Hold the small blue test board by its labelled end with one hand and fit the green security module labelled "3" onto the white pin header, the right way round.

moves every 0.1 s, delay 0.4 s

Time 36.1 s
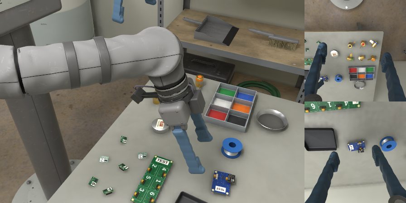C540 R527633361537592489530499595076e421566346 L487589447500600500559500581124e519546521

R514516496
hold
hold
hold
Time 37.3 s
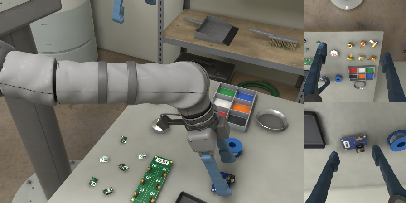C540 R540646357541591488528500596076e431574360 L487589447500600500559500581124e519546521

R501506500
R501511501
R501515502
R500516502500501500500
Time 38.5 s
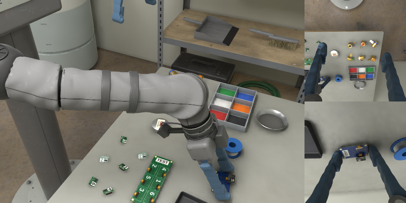C540 R540653357541591488529500596063e432578363 L487589447500600500559500581124e519546521

R500501500500500500490
R500499500
R500496500
R499490502500502500500
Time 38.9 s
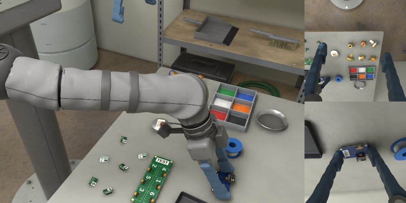C540 R540653357541591488529500596058e432578363 L487589447500600500559500581124e519546521

R498486503500505500500
R495486508500512500500
R493489512500519500500e503486500
R490493517500526501500
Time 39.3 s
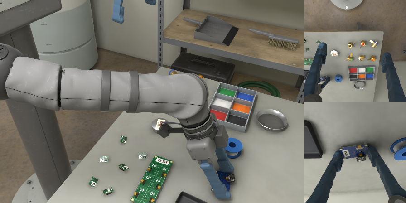C540 R540652357541591488529500596058e432578363 L487589447500600500559500581124e519546521

R488498519500530501500
R488503518500528500500
R490509515500523500500
R493512510500516500500
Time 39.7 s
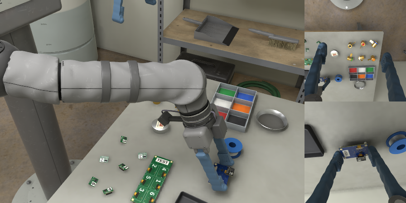C540 R538648361538590481545500589058e432574362 L487589447500600500559500581124e519546521

R496514506
R498512503
R499509501
hold
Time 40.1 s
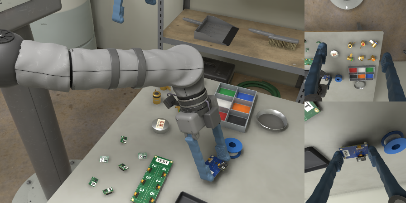C540 R535650366531591471567500574058e435573366 L487589447500600500559500581124e519546521

hold
hold
hold
hold
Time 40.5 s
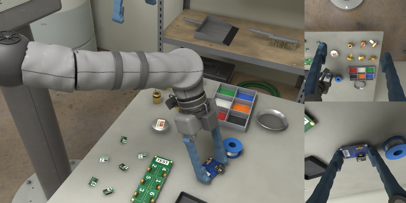C540 R534653366530591470570500571058e435575367 L487589447500600500559500581124e519546521

hold
hold
hold
hold
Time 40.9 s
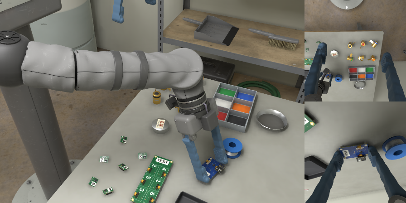C540 R534653366530591470570500571058e435575367 L487589447500600500559500581124e519546521

hold
hold
hold
hold
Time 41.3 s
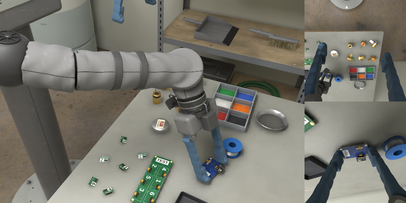C540 R534653366530591470570500571058e435575367 L487589447500600500559500581124e519546521

hold
hold
hold
hold
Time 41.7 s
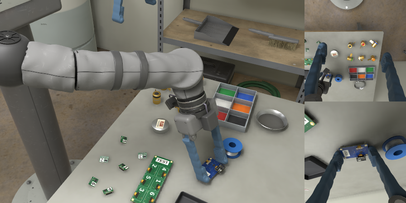C540 R534653366530591470570500571058e435575367 L487589447500600500559500581124e519546521

hold
hold
hold
hold
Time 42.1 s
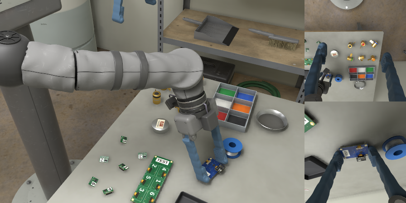C540 R534653366530591470570500571058e435575367 L487589447500600500559500581124e519546521

hold
hold
hold
R500502500500500500513
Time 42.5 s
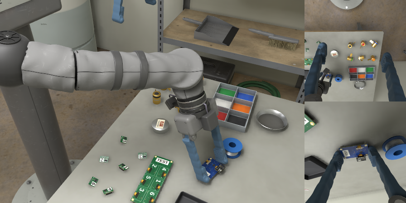C540 R534653366530591470570500571058e435575367 L487589447500600500559500581124e519546521

hold
hold
hold
L500500500500500500460
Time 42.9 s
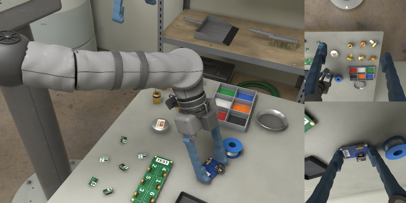C540 R534653366530591470570500571058e435575367 L487589447500600500559500581124e519546521

R500498499 L500503497500497500460
R499493499 L500506492500492500460
R499484498501501499500 L501513482500482500500
R499474498502502499482 L502521473500472500460
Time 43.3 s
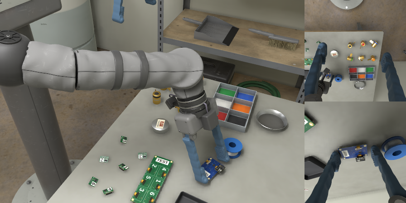C540 R535653367530591470570500572071e435575368 L487589447500600500559500581124e519546521

R497471496507506496500 L502528464500463500460
R494473493513511494500 L502532459500457500460
R490480490521517490500 L502534456500454500475e500533458
R486487487528522488500 L502535455500453499500e498536458
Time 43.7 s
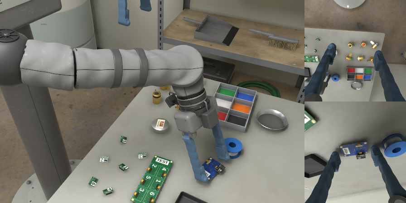C540 R534649366531591471571499571072e435572366 L487592443500600500545500589073e519548517

R484492485533525487500 L502535455499452499500
R483493483536527488500 L502535455499452499500
R483493483537527490500e456532468 L502535455499452499500e492528463
R483494482538527492500 L502535455499452500500e490523464
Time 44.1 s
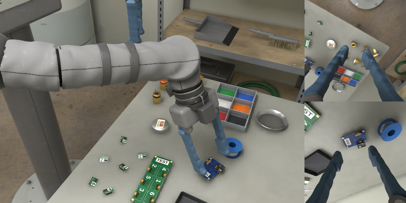C540 R532642364535592483580481557054e428571356 L488602430499600501499499600032e520558504

R482494482539527494500 L502535455499452499500e490518465
R482494482540526496500 L502535455499452499500e488518466
R482494482541525498500 L503535455499453499500e487517466
R482494482541524500500 L503535455499453499500e486515466
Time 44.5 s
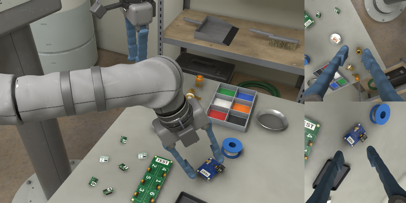C540 R526639359544590508588456518054e415580345 L489614415499600501448499585032e517567491

R483493483542523502500 L503535456499454499500e485513466
R483493483542522504500 L502535457499455499500e484512467
R483493483541520505500 L502535460499462499500e483514469
R484494484539517506500 L502535464499471499500e484511473
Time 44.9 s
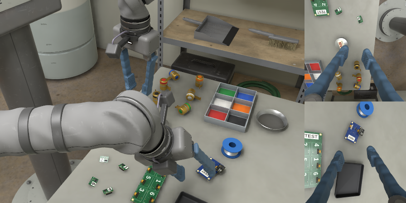C540 R521638354551581529586454478054e406587341 L490624403500600501416499554032e515571483

R486495487533513506500 L502534470499482499500e485511477
R490496490525509505500 L502532475
R494497494515506503500 L501527481
R497498497508503501500 L501521487499499500500
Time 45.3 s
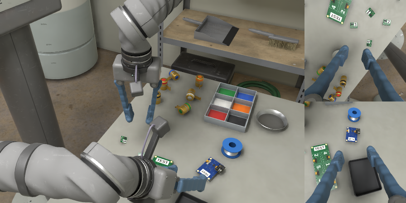C540 R515636347557563552577481439054e399595340 L491636388500600501400500506032e508576469

L501513492
hold
hold
hold
